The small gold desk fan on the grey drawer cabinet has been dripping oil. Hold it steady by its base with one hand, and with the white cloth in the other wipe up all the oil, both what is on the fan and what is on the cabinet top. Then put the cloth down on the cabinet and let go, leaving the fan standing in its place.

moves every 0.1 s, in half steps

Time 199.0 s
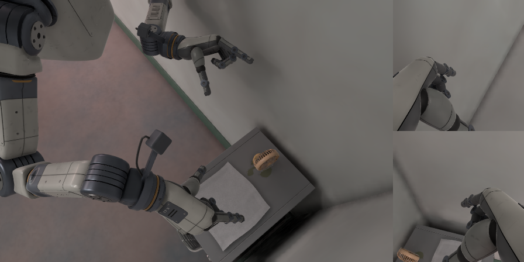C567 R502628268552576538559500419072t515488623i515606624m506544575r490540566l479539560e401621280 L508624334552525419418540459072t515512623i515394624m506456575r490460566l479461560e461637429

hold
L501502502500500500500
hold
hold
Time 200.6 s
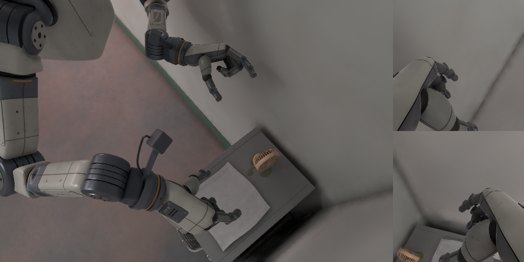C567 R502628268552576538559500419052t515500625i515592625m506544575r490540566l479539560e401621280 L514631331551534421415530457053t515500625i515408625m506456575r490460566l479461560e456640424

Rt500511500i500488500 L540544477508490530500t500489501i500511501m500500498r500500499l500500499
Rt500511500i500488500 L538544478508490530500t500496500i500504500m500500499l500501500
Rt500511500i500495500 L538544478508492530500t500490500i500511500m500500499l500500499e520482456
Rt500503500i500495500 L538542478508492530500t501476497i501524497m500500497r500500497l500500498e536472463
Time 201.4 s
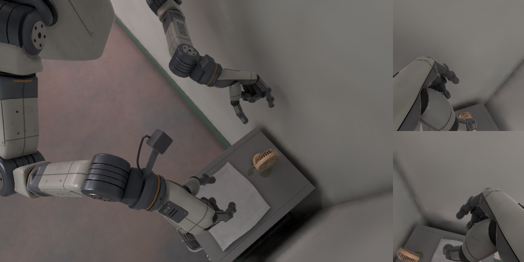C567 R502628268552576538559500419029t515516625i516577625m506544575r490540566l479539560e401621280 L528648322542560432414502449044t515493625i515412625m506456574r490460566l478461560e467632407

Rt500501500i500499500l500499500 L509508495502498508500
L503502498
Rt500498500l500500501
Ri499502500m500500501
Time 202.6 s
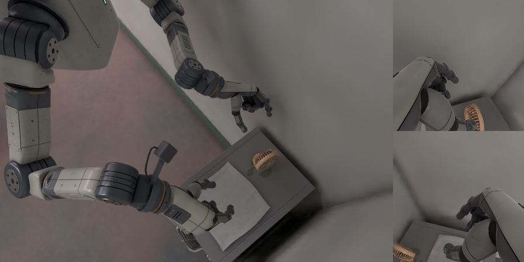C567 R502640269552576538559500419029t515517624i515577625m506544575r490540566l479539560e400631281 L529662322541562433415500448046t515495625i515412625m506456574r490460566l478461560e468641406

R500542500e500542500 L500542500e500542500
R500542500e500542500 L500542500e500542500
R500542500e500542500 L500542500e500542500
R500542500e500542500 L500540500e500542500
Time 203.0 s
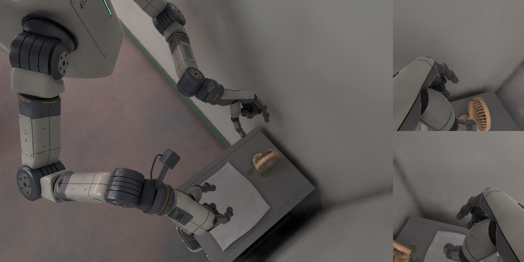C567 R502650269552576538559500419029t515517624i515577625m506544575r490540566l479539560e400641281 L529671322541562433414500448046t515495625i515412625m506456574r490460566l478461560e468650406

R500542500e500542500 L500542500e500542500
R500538500e502540499 L500538500e500540500
R500538500e502540499 L500538500e500540500
R500542500e500542500 L500542500e500542500
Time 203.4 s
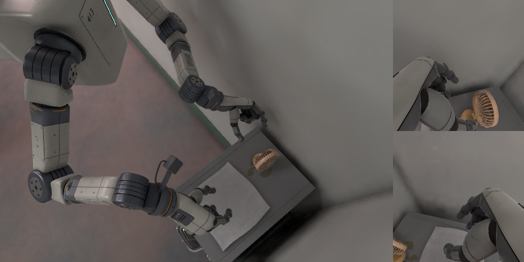C567 R502658269552576538559500419029t515517624i515577625m506544575r490540566l479539560e400650281 L529679322541562433414500448046t515495625i515412625m506456574r490460566l478461560e468659406

R500540500e500542500 L500542500e500542500
R500540500e500540500 L500540500e500542500
R500540500e500540500 L500540500e500540500
R500540500e500540500 L500538500e500540500
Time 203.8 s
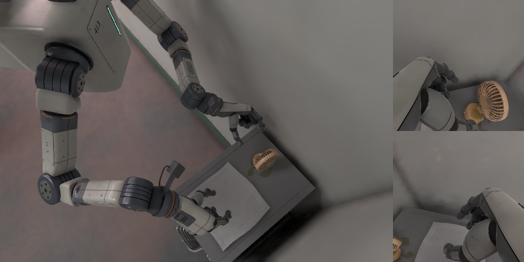C567 R502667269552576538559500419029t515517624i515577625m506544575r490540566l479539560e400659281 L529688322541562433414500448046t515495625i515412625m506456574r490460566l478461560e468668406

R500538500e502540499 L500536500e502540499
R500532500e502538496 L500532500e503540501
R500520500e501526495 L500522500e504530500
Re501512497
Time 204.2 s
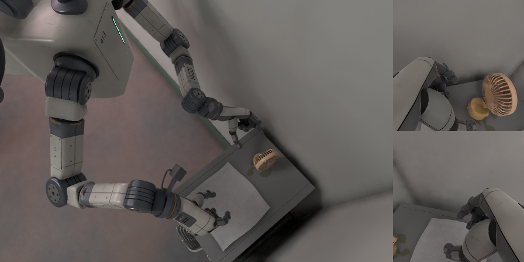C567 R502674269552576538559500419029t515517624i515577625m506544575r490540566l479539560e401667280 L529695322541562433415500448046t515495625i515412625m506456574r490460566l478461560e468676406

R500502500 L500502500
hold
hold
hold
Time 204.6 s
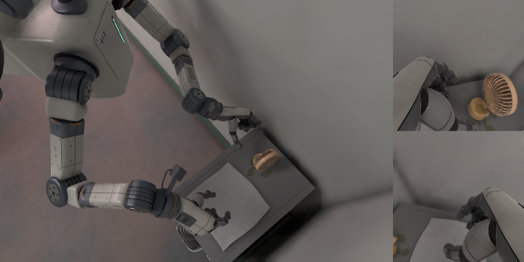C567 R502674269552576538559500419029t515517624i515577625m506544575r490540566l479539560e401667280 L529695322541562433414500448046t515495625i515412625m506456574r490460566l478461560e468676406

R504524502 L507514492502506499500e511492503
R508546507 L514526485503514498500e525482506
R513564511 L522536478505520497500e524480505
R516576512500502500500 L526540473505524497500e511488496
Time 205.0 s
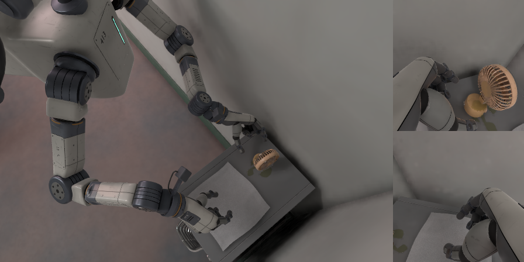C567 R504684270552576538559500419029t515517624i515577625m506544575r490540566l479539560e400670283 L532701318534563430409503458046t515495625i515412625m506456574r490460566l478461560e472673406

R518580511 L524540470504524495500e503492485
R516580512 L523536468502522496500e501490478
R513572511 L520528470501516497500e504484475
R512562509498502501500 L514518473499510498500e504482472
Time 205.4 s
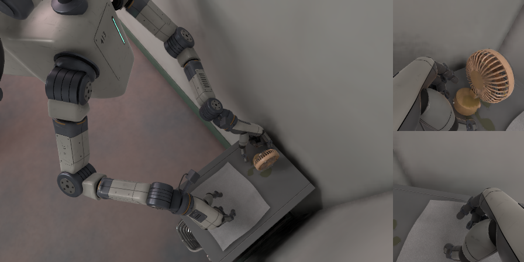C567 R508701272552577538558500419029t515517624i515577625m506544575r490540566l478539560e402676288 L536708311526563427404506472046t515495625i515412625m506456574r490460566l478461560e473671402

R509548508 L511512480499508498500e505482476
R506536506 L510510485e502486480
R504520502 L505504493499502498500
L501500497
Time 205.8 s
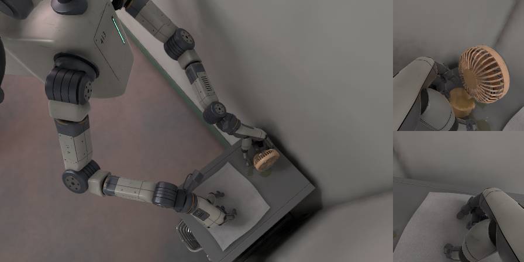C567 R509707274552577537558500418029t515517624i515577625m506544575r490540566l478539560e403678291 L538710309524563426403507475046t515495625i515412625m506456574r490460566l478461560e473668398

hold
hold
hold
hold
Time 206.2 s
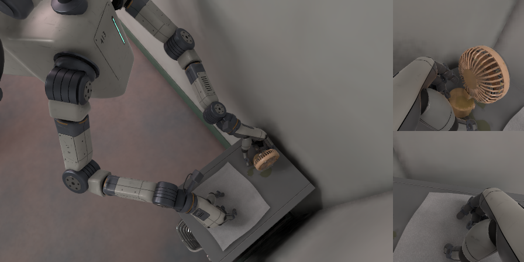C567 R509707274552577537557500418029t515517624i515577625m506544575r490540566l479539560e403678291 L538710309524562426403507475046t515495625i515412625m506456574r490460566l478461560e473668398

hold
hold
hold
hold
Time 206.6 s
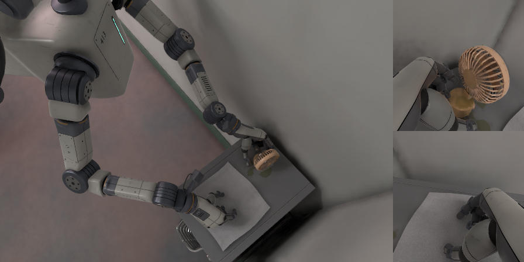C567 R509707274552577537557500418029t515517624i515577625m506544575r490540566l478539560e403678291 L538710309524562426403507475046t515495625i515412625m506456574r490460566l478461560e473668398

hold
hold
hold
hold
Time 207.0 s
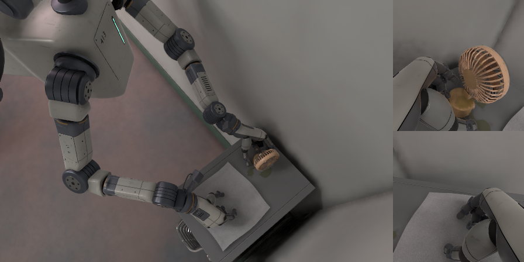C567 R509707274552577537557500418029t515517624i515577625m506544575r490540566l478539560e403678291 L538710309524562426403507475046t515495625i515412625m506456574r490460566l478461560e473668398

hold
L500502500t500491500i500512500
R501500497502500499500 L500504500503500501500t500489500i500513500
L499506498t500490500i500512500
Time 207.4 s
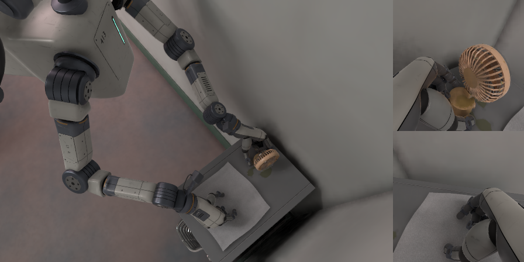C567 R509707273552577537557500418029t515517624i515577625m506544575r490540566l479539560e403678291 L538710309524563426403507475034t515488625i515421625m506456574r490460566l478461560e473668397

R500502500 Lt500491500i500512500
Lt499491500i500512500
R500504500 Lt499499500i500503500
R500504500 Lt500494498i501507498m500500499r500500499l501500499
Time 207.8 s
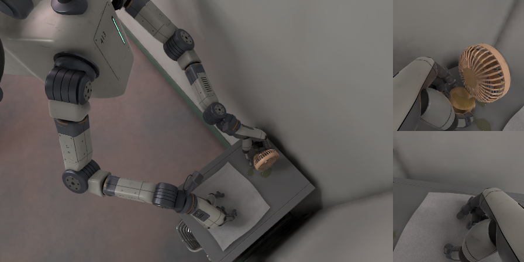C567 R509708273553576537557500418029t515517624i515577625m506544575r490540566l478539560e403678291 L538710308524563426403507475026t515483625i515427626m506456574r490460566l478461560e473668397

R500504500 Lt501485497i503515496m500500497r500500497l501500497
R500506500 Lt501478495i503522494
R500506500 Lt501478495m500500497r500500497l501500497
R500506500 Lt501476494i502523493m500500497r500500497l501500497
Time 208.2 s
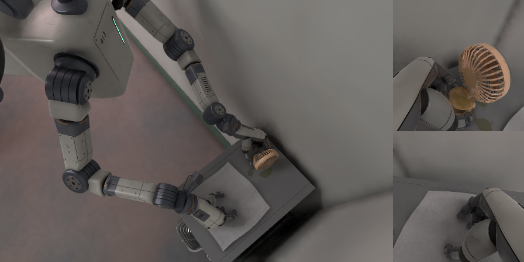C567 R509709273553576537558500418029t515517624i515577625m506544575r490540566l479539560e403679292 L538711308524563426403507475024t516482624i515429625m506456571r490460563l479461557e473668397

R500506500 Lm500500497
R500506500 Lm500500497r500500497l500500498
R500508500 Lt502477495m500500497r500499497l500500498
R500508500
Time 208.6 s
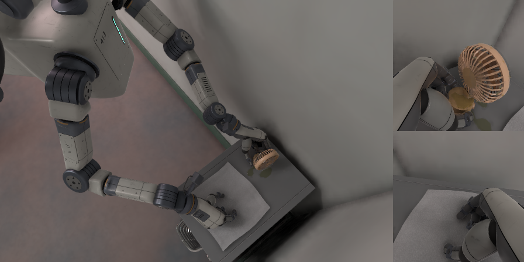C567 R509710273553576537557500418029t515517624i515577625m506544575r490540566l479539560e403679292 L538711308524563426403507475024t515482624i514429625m506456566r490460559l479461554e473668397

R500508500 Lm500500497r500499498l500499498
R500510500
R500500500500500500500
Rt499501500 Lm500499498r500499499l500499499
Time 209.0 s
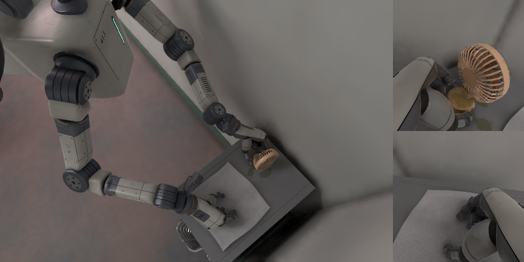C567 R509710273553576537557500418029t516516624i515576625m506544575r490540566l478539560e403679292 L538711308524563426403507475024t515482624i514429625m506456564r490459558l479460552e473668397

Ri500501500
Rt499501500
Lr499499499l500499499
Rt498500500
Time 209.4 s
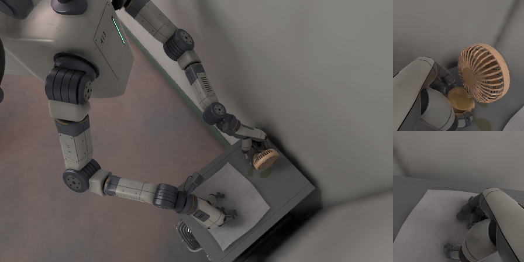C567 R509710273553576537557500418028t516517624i515577625m506544575r490540566l478539560e403679292 L538711308524563426403507475024t515482624i514429625m506455562r490458556l478459551e473668397

hold
R501502502t499505500i500496500
hold
R500504500t500505500i500495500
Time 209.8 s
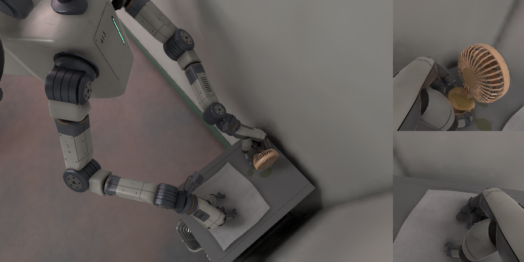C567 R509710273553576537557500418024t515519624i515574625m506544575r490540566l478539560e403679292 L538711308524563426403507475024t515482624i514429625m506455562r490458556l478458551e473668397

Rt500504500i500495500
R500506500t499504500
Rt499504500i499495500
Rt499505500i499495500
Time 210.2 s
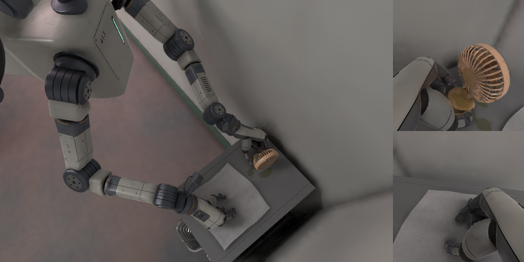C567 R509711273553576537557500418019t516523625i516570625m506544575r490540566l479539560e403679292 L538711308524563426403507475024t515482624i514429625m506455562r490458556l478458551e473668397

Rt499505500i500495500
Rt499505500i500494500
Rt499505500i500494500
R498506501t499505500i500494500
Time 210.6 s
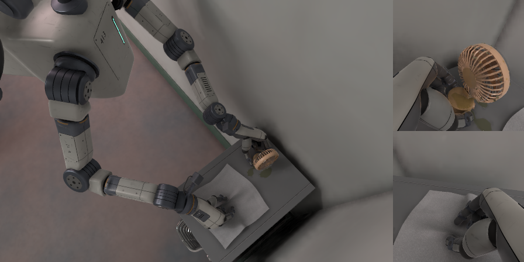C567 R509710273553576537557500418010t517529625i516564626m506544575r490540566l478539560e403679292 L538711308524563426403507475024t515482624i514429625m506455562r490458556l478458551e473668397

Rt498505500i500494500
Rt498506500i500493500
Rt498507499i500493499
Rt499508499i501492499
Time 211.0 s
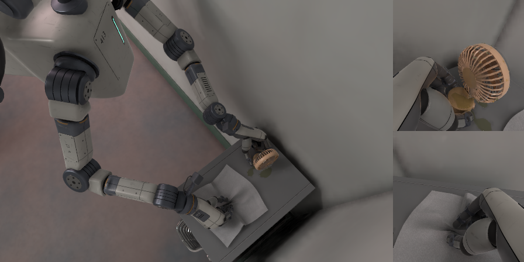C567 R509710273553576537557500418002t516534625i516557626m506544575r490540566l479539560e403679292 L538711308524563426403507475024t515482624i514429625m506455562r490458556l478458551e473668397

Rt499508499i501492499
hold
Rt499503499
Rt500517494i503483494m500500498r500500499l500500499 Lt501476495r500499500
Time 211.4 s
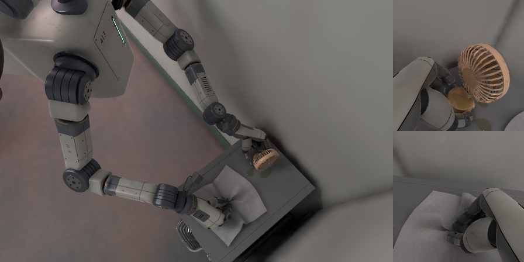C567 R509710273553576537557500418000t517535625i516555626m506544575r490540566l478539560e403679292 L538711308524563426403507475024t515482624i514429625m506455562r490458556l478458551e473668397

Rt502531486i506470485m500500497r500500497l501500497
Rt504541478i509461476m500500497
Ri508462476m500500497r500500497l501501497
Rm500500497r500500497l501500497
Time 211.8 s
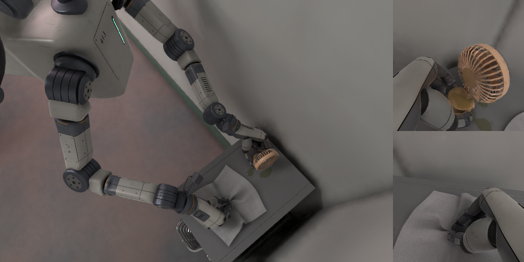C567 R509710273553576537557500418000t517537625i516552626m506544571r490540563l479539557e403679292 L538711308524563426403507475024t515482624i514429625m506455562r490457556l478458551e473668397

Rm500500497l501500498
Rt504540478m500500497r500500497l500500498
Rm500500497l500500498
Rm500500497r500501497l500500498
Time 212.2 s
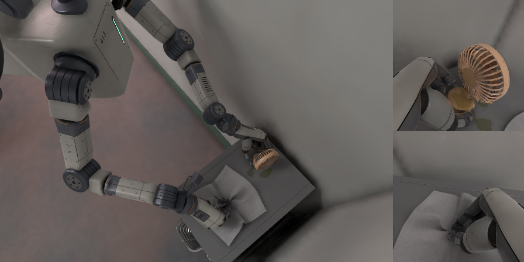C567 R509711273553576537557500418000t517537625i517552626m506544567r490540559l479540554e403679292 L538711308524563426403507475024t515482624i514429625m506455562r490457556l478458551e473668397

Rm500500497l500501498
Rm500500497
Rr500501499l500501499
Rm500501498l500501499
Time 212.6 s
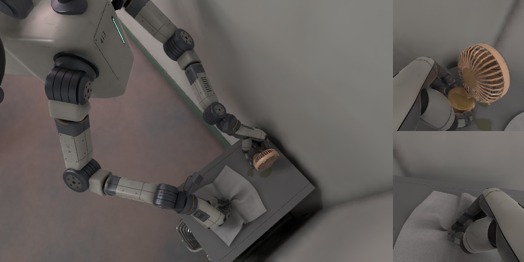C567 R509711273553576537557500418000t517537625i517552626m506544564r490541557l478541552e403679292 L538711308524563426403507475024t515482624i514429625m506455562r490457556l478458551e473668397

Rr500501499
Rr499501499l500501499
Rr499501499
Rr499501499
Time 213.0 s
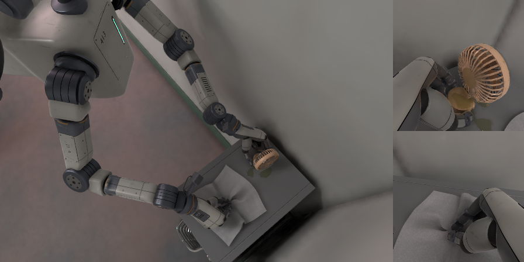C567 R509711273553576537557500418000t517537625i517552626m506545563r490542556l478542551e403679292 L538711308524563426403507475024t515482624i514429625m506455562r490457556l478458551e473668397

hold
Rr500501500
hold
hold
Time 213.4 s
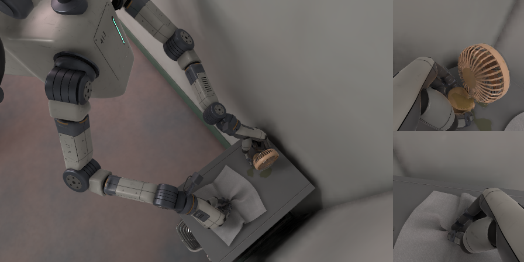C567 R509711273553576537557500418000t517537625i517552626m506545563r490543556l478542551e403679292 L538711308524563426403507475024t515482624i514429625m506455562r490457556l478458551e473668397

hold
hold
hold
hold
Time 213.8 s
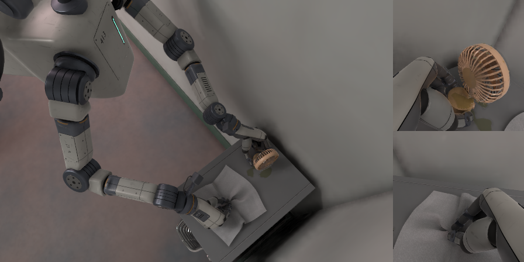C567 R509711273553576537557500418000t517537625i517552626m506545563r490543556l478542551e403679292 L538711308524563426403507475024t515482624i514429625m506455562r490457556l478458551e473668397

hold
R509504504
R518504508
R528504512
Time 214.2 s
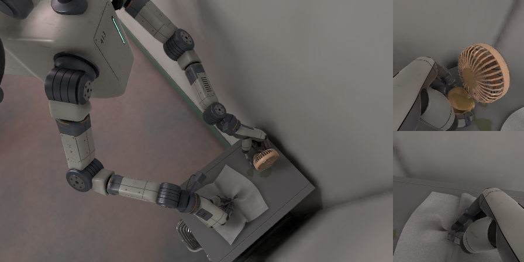C567 R512710274553576537558500418000t517537625i517552626m506545563r490543556l478542551e405680293 L538711308524563426403507475024t515482624i514429625m506455562r490457556l478458551e473668397

R532502511
R536502514
R534502515
R531504517
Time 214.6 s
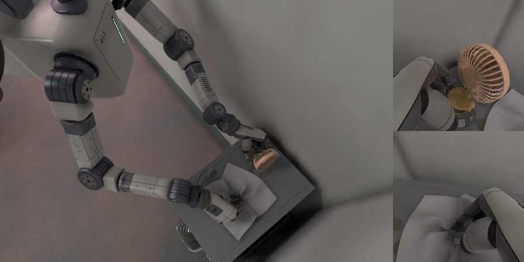C567 R519710277553576537557500418000t517537625i517552626m506545563r490543556l478542551e412682294 L538711308524563426403507475024t515482624i514429625m506455562r490457556l478458551e473668397

R527502514
R523502512
R518504508
R513504502
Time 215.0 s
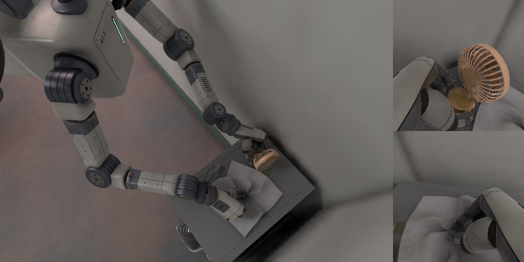C567 R524710279553576537558500418000t517537625i517552626m506545563r490543556l478542551e417683296 L538711308524563426403507475024t515482624i514429625m506455562r490457556l478458551e473668397

R509502495
R509502492 Lt500477494i504523493
R509504492
R509504492
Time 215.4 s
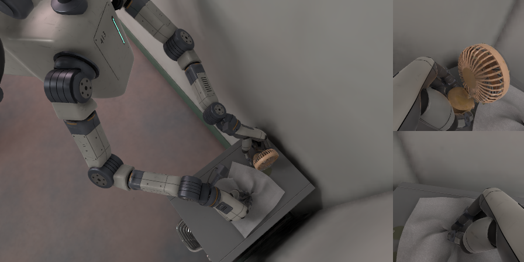C567 R526710278553576537557500418000t517537625i517552626m506545563r490543556l478542551e419682295 L538711308524563426403507475024t515482624i515429625m506455562r490457556l478458551e473668397

R508502491
R508502491
R508504491
R509504492
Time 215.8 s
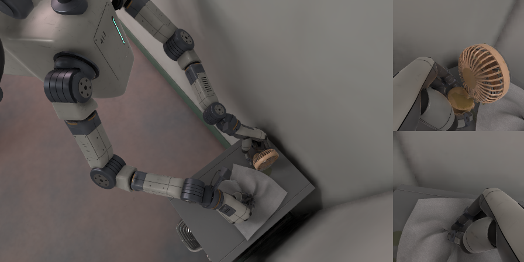C567 R528710277553576537558500418000t517537625i517552626m506545563r490543556l478542551e421682295 L538711308524563426403507475024t515482624i515429625m506455562r490457556l478458551e473668397

R508502493
R503502494
hold
R501504497
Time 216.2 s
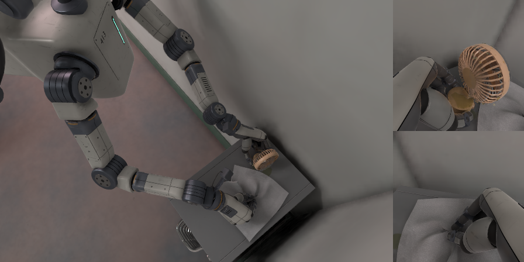C567 R529710276553576537558500418000t517537625i517552626m506545563r490543556l478542551e423681294 L538711308524563426403507475024t515482624i515429625m506455562r490457556l478458551e473668397

hold
hold
hold
hold
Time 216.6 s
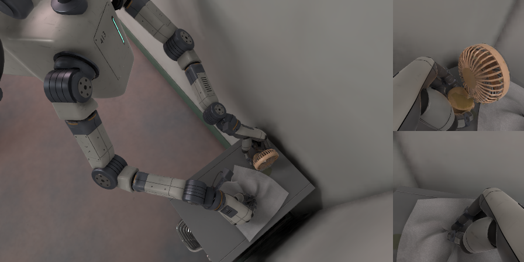C567 R529710276553576537558500418000t517537625i517552626m506545563r490543556l478542551e423681294 L538711308524563426403507475024t515482624i515429625m506455562r490457556l478458551e473668397

Lt502477495
hold
hold
hold
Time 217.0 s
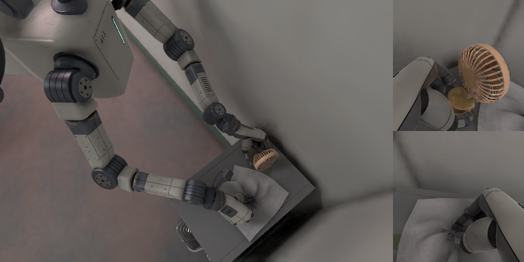C567 R529710276553576537558500418000t517537625i517552626m506545563r490543556l478542551e423681294 L538711308524563426403507475024t515482624i515429625m506455562r490457556l478458551e473668397

hold
hold
hold
hold
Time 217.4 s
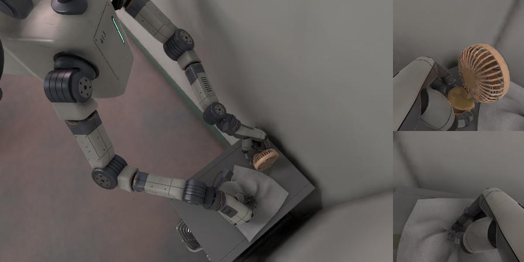C567 R529710276553576537558500418000t517537625i517552626m506545563r490543556l478542551e423681294 L538711308524563426403507475024t515482624i515429625m506455562r490457556l478458551e473668397

hold
hold
hold
hold
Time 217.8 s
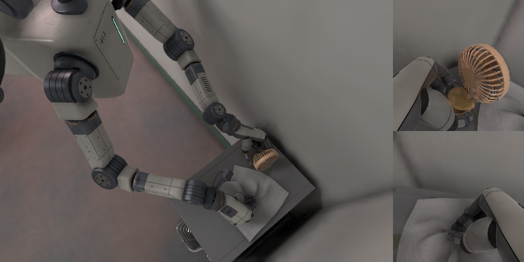C567 R529710276553576537558500418000t517537625i517552626m506545563r490543556l478542551e423681294 L538711308524563426403507475024t515482624i515429625m506455562r490457556l478458551e473668397

hold
hold
hold
hold
